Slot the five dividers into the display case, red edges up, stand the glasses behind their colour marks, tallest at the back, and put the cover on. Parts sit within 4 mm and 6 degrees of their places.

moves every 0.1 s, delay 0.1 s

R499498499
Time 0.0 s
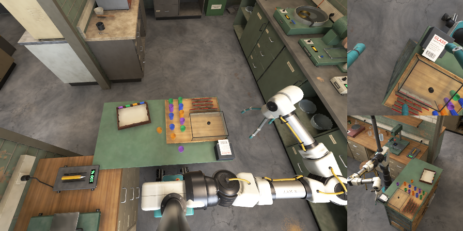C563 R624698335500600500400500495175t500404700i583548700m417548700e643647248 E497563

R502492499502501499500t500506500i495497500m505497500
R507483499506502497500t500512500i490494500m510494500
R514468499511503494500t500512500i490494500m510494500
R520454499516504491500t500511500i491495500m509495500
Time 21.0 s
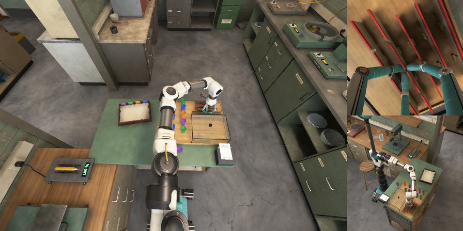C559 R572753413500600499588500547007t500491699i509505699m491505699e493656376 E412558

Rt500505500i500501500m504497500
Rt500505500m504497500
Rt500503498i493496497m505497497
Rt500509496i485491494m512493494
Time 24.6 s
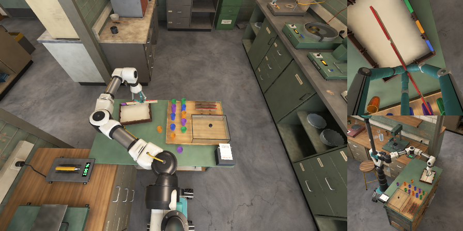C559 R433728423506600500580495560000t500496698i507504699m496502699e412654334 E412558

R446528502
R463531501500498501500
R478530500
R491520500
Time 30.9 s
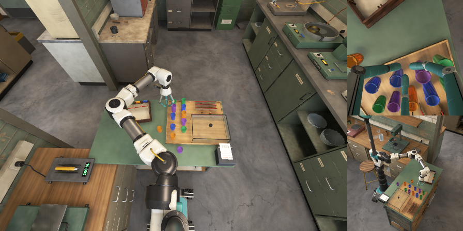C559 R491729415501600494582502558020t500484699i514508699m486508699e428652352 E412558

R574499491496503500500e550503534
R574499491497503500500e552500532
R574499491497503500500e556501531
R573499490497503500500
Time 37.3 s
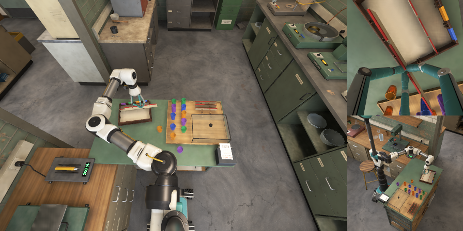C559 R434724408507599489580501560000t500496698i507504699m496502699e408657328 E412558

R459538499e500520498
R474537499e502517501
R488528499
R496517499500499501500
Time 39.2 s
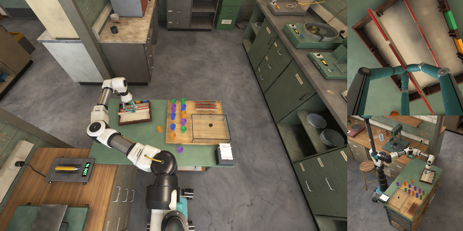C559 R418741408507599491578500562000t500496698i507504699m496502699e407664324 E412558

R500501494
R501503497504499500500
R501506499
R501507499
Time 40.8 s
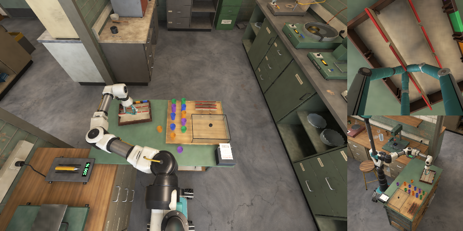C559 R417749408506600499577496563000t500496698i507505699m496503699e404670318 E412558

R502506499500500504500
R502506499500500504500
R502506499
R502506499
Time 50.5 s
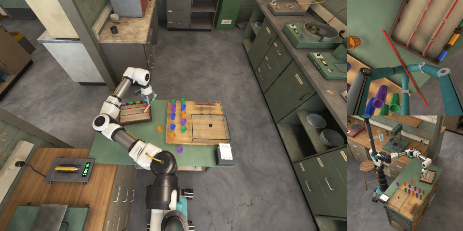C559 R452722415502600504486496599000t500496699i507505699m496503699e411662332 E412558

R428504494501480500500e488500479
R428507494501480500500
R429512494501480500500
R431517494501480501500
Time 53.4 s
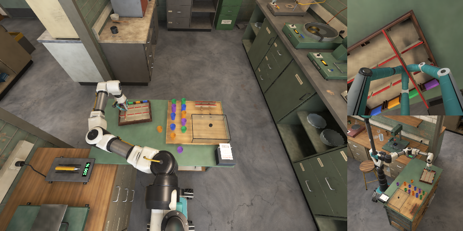C559 R401742413495600505435493576000t500496699i507505699m496503699e405670318 E412558

R501506499e504506507
R501505498500500500500e503504506
R501505498
R502505497
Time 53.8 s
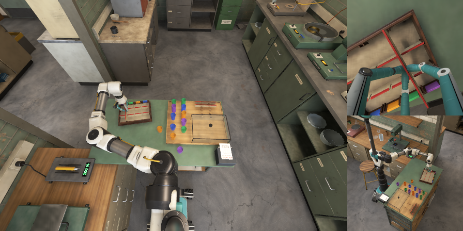C559 R401745413494600504435493576000t500496699i507505699m496503699e405671318 E412558

R501505497
R502504497
R501504498499500500500
R501504500498500500500
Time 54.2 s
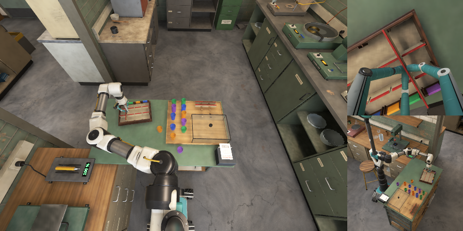C559 R401747412494600504435493576000t500496699i507505699m496503699e405672318 E412558

R501505501497500499500
R501505501496500499500
R501505501
R501505500497500500500
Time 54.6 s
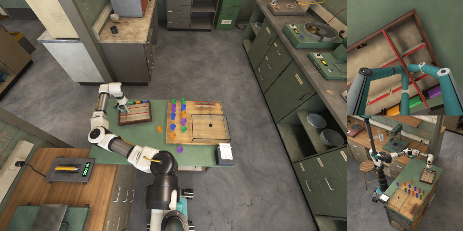C559 R401749412495600501435496576000t500496699i507505699m496503699e406673320 E412558

R501506500
R501506499
R501506499
R501505499
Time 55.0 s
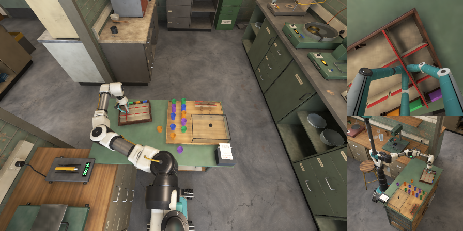C559 R401751413495600499435498576000t500496699i507505699m496503699e407673323 E412558

R501504499
R501504499
hold
hold
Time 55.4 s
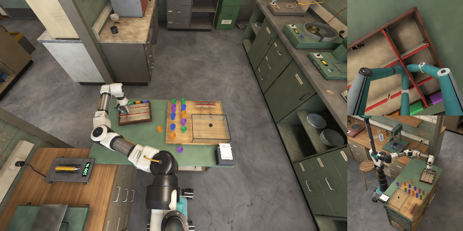C559 R401753413495600499435498576000t500496699i507505699m496503699e408674323 E412558

hold
hold
Rt500513495i482489492m516491492
R501497498t500505498i493495497m507496497
R501496498t500499500i501500500m499500500
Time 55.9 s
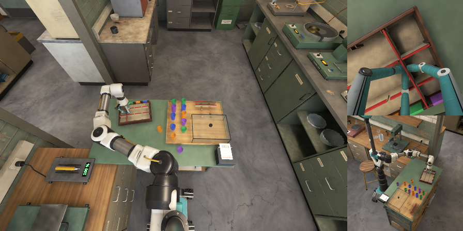C559 R401754413495600499435498576000t500496699i507505699m496503699e408675323 E412558

R501495499t500499500m499501500
R501489499t500499500i501501500m499501500
R502482499t500498500i501501500m499501500
R507469499500501500500t500495500i503502500m497502500
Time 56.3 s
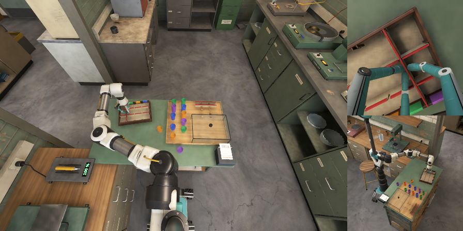C559 R401752413495600499435498576004t500494699i510506700m494504699e408674323 E412558

R514459499500502500500t500491500i506503499m493504500
R529454502500504500500i504502499
R543455504500506500500i502500500e504481513
R557463506500508499500e507485517
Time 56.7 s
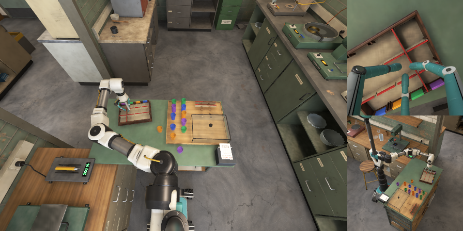C559 R406740413495600499437498578019t500485699i514509699m487508699e407669323 E412558

R565471506499508499500e510489520
R570480506499509499500t500499500e513494524
R572486507500508499500m499500500e516497528
R573491507500509499500
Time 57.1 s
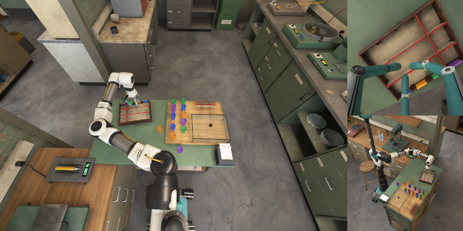C559 R427731416496600499444498583020t500484699i514508700m486508699e409665327 E412558

R573494507500508499500
R573496507500509499500
R573497507500509499500
R573498507500509499500
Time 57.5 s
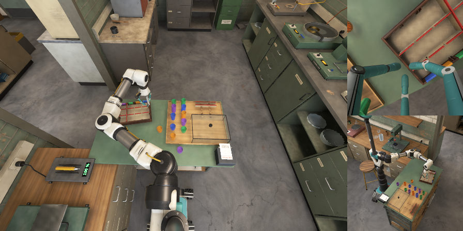C559 R450730418496600500453499588020t500483699i514508700m486508699e414665336 E412558

R573498507500508499500e531502536
R573498507500508499500e534499537
R573498507500509499500
R573498507500509499500
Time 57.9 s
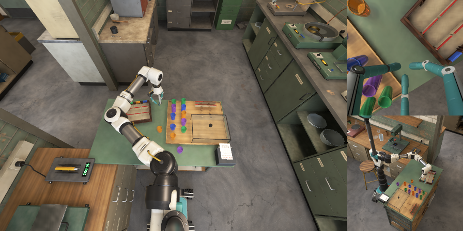C559 R473729421497600500461499592020t500483699i514508700m486508699e422665346 E412558

R573499507500509499500
R573499507501508499500
R573499507501508499500
R573498507501508499500
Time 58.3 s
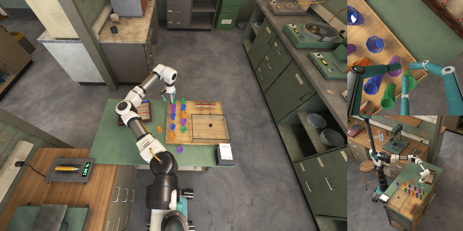C559 R496730424498600500470499596020t500483699i514508700m486508699e435665357 E412558

R573498507500509499500
R573498507500509499500
R573498507500509499500
R573499507501509499500
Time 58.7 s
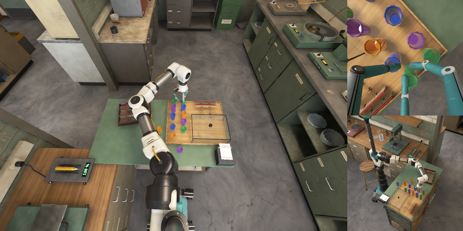C559 R519730426498600500480500598020t500483699i514508700m486508699e450665366 E412558

R573499507501508499500
R572501507501508500500
R572503507500508499500
R572507506500509499500
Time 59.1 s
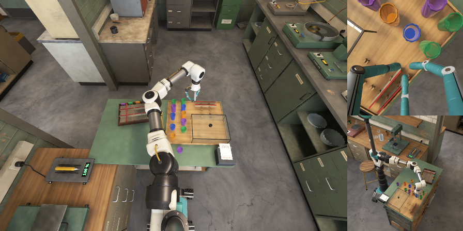C559 R542730429499600500489500599020t500483699i514508700m486508699e469662373 E412558

R569513506500509499500
R563521505501508499500
R553528505501507499500
R536530503501505499500
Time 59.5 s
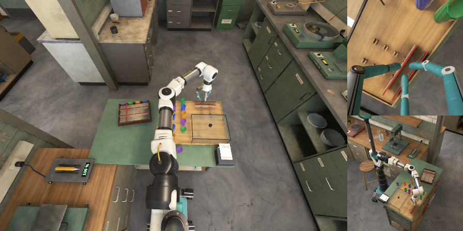C559 R564735431499600499499501600020t500483699i514508700m486508699e491658375 E412558

R521528502501504499500
R508519500
hold
hold
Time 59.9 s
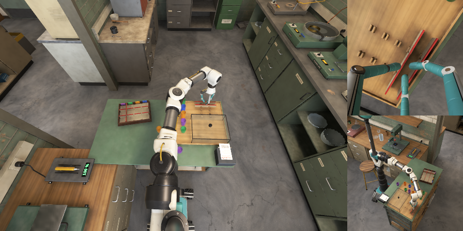C559 R572744433499600500503500600020t500483699i514508700m486508699e503657375 E412558

hold
hold
R497507496
R497516495t500502500i497499500m502499500
R496522495t500504500i495498500m504498500
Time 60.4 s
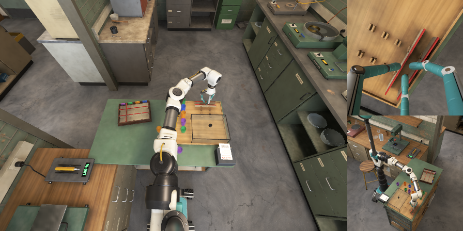C559 R572745433500600500503500600020t500483699i514508700m486508699e503658375 E412558

R498522496i495498500
R498515497t500504500i496497500m504498500
R498509497t500504500i496497500m504498500
Ri496497500m504498500
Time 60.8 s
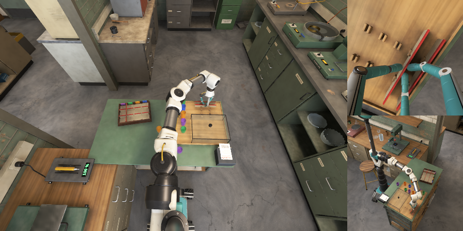C559 R571752432500600500503500600010t500488699i509506700m490506699e504658375 E412558

Rt500504500i495497500m504498500
Rt500499500i500500499m504498500
Ri501500499m504497500
Rt500501500i499498499m501499500
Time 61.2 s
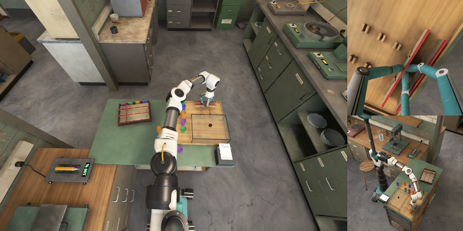C559 R571753432500600500503500600003t500490699i506504700m494504700e504659375 E412558

Rt500508498i490494497m507495497
R499492497t500514495i482490493m514491493
R499482497t500517493i478487490m520488489
R496468497499501500500
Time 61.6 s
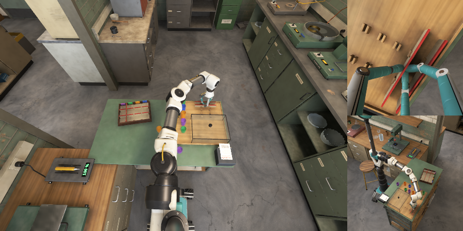C559 R571753432500600500503500600000t500491699i504503699m495503699e504659375 E412558

R491454496499503500500
R480446495499507500500
R466445494500511501500
R452450493500514501500
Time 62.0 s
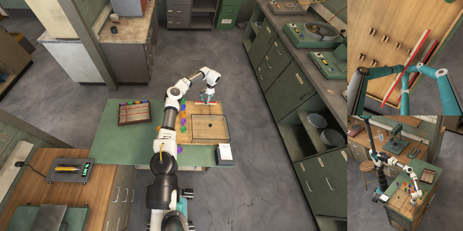C559 R569741432500600500506500600000t500492699i504503699m496503699e498658375 E412558

R441459493500516501500
R435468492500517501500
R432476492500517501500
R430482492500517502500
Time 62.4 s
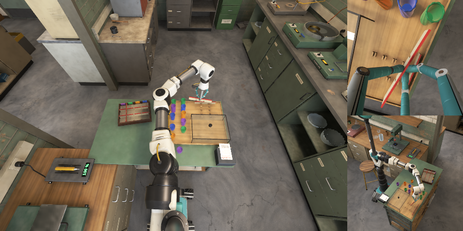C559 R553727430500600500523500597000t500492699i504503699m496503699e481660375 E412558

R429486492500517502500
R429490491500517502500
R429493491500517501500
R428495491500517501500
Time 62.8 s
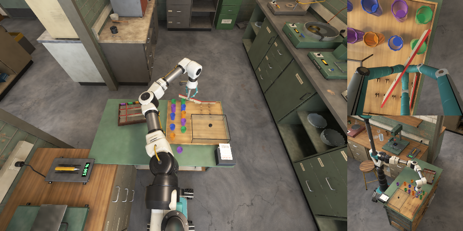C559 R530723428499600501541500591000t500492699i504503699m496503699e462663371 E412558

R428496492500517501500
R428498492500517501500
R429499491500517501500e453491473
R429499491501517501500e454487471
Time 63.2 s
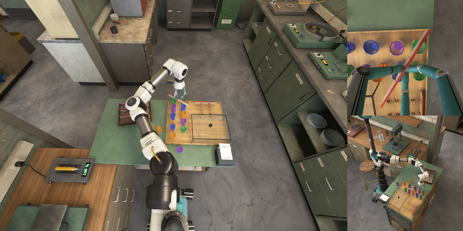C559 R507722426498600501558500582000t500492699i504503699m496503699e444665363 E412558

R429498491501517501500e457487470
R430497492501517501500e461493469
R430498492500517501500
R430499492500518501500
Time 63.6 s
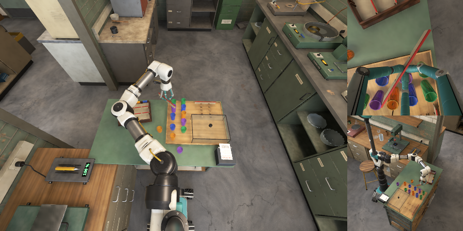C559 R484722424498600503572500569000t500492699i504503699m496503699e429662353 E412558

R429499491500518501500
R429500491501517501500
R429501491501517501500
R430504492501517501500
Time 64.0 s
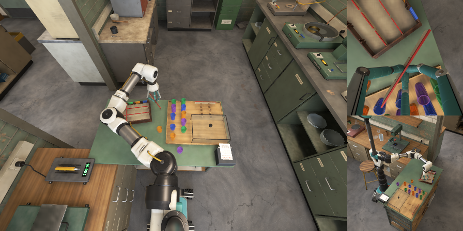C559 R461722422498600503584500554000t500492699i504503699m496503699e418662341 E412558

R430507492501517501500
R431512492501517501500
R432518492501517501500e487506479
R439526492501517501500e490510482
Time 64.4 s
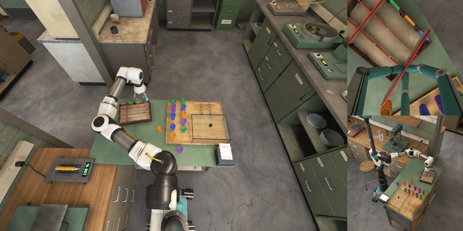C559 R438724420498600505593500537000t500492699i504503699m496503699e410663331 E412558

R448534494501516501500e494516486
R462538495501513501500e498520492
R476536496501509500500e501520498
R489527497e502515500
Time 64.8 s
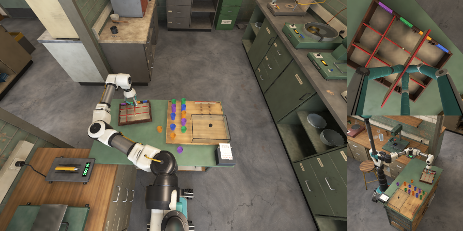C559 R420735419499600506598500520000t500492699i504503699m496503699e407667325 E412558

R497515498
hold
R501501499500500501500
R501499499
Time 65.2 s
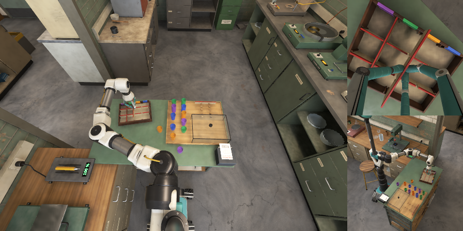C559 R417742418499600506599500515000t500492699i504503699m496503699e407670323 E412558

hold
hold
R501500497501500500500
R501502496
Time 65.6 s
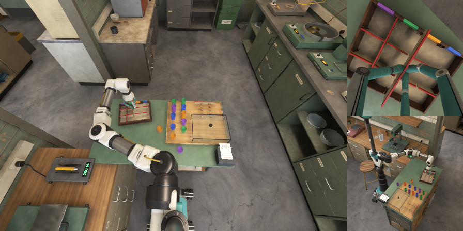C559 R417742418499600506599501515000t500492699i504503699m496503699e407670324 E412558

R500504496502499500500
R501505497
R501506497
R501505498
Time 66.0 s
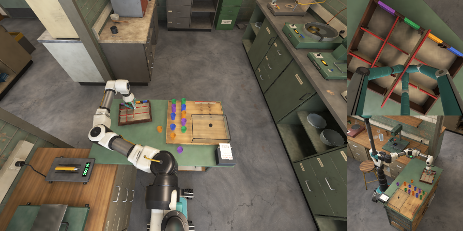C559 R417744418499600508599500516000t500492699i504503699m496503699e407671322 E412558

R501505498
R501504497
R501505496
R501505497
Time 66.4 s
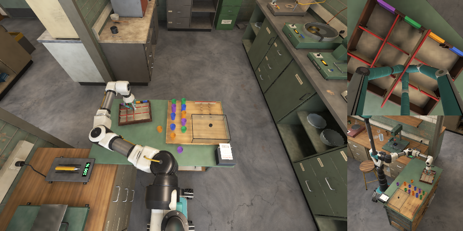C559 R416746417499600508599500516000t500492699i504503699m496503699e407672321 E412558

R501505498
R501505499498500500500
R501505500497500500500
R501505500496500500500
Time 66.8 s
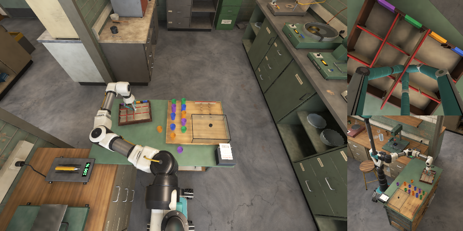C559 R416748417499600507599500516000t500492699i504503699m496503699e407673321 E412558

R501506500496500500500
R501506500496500499500
R501506500
R501506499
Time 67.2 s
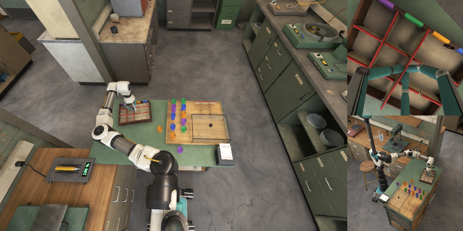C559 R416750418499600503599500516000t500492699i504503699m496503699e408674325 E412558

R501505499
R501505499
R501505499
R501505499
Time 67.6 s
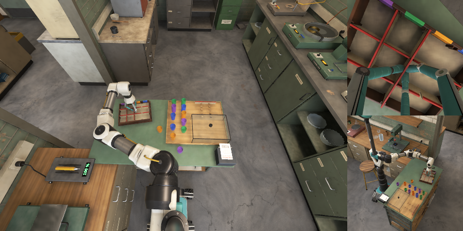C559 R416753418500600502599500516000t500492699i504503699m496503699e409675326 E412558

R501504498
hold
hold
hold
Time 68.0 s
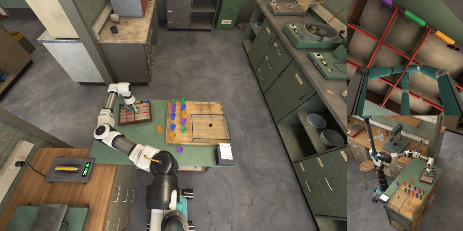C559 R416754418500600502599500516000t500492698i504503699m496503699e409676326 E412558

R501498499t500510496i486492494m512493494
Rt500502499i497498499m503498499
R501497499t500499500i501500500m499500500
R501495499t500499500i501500500m499500500
R501489498t500499500i502501500m499501500
R502482499t500498500i502501500m498501500
R506470499t500493500i509504500m493504500
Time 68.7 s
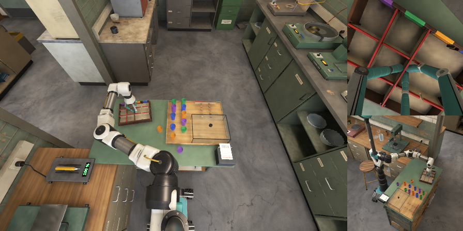C559 R416753418500600502599500516004t500489699i506504700m494504699e409675326 E412558

R513460500500499500500t500493500i508504500m493504500
R527454503500498500500t500496501e504477515
R542455505499497500500t500500501
R556462507499496500500m499500500
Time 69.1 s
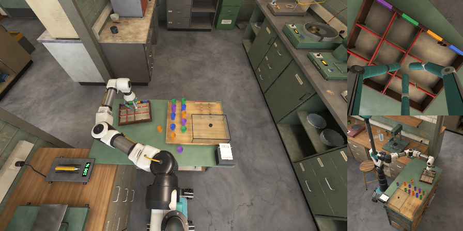C559 R420742418500600502599500517020t500482699i514508700m487508699e409671326 E412558

R564471508500496500500t500501500
R568479508500496500500
R570485509500496500500
R572490509500496500500
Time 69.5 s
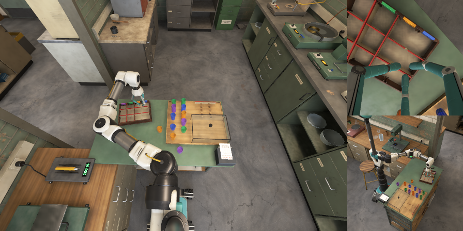C559 R438732421499600502598500521020t500483700i514508700m486508699e412666333 E412558

R572493509500496500500e529499537
R572496509500496500500e530499535
R572497509499496500500
R572498509500496499500
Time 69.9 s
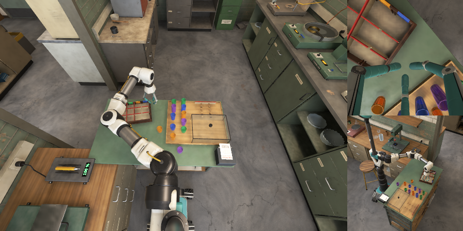C559 R461730424499600501597501526020t500484700i514508700m486508699e420665343 E412558

R572498509500496499500
R572498509500496499500
R572498509500496500500
R572498509500496500500
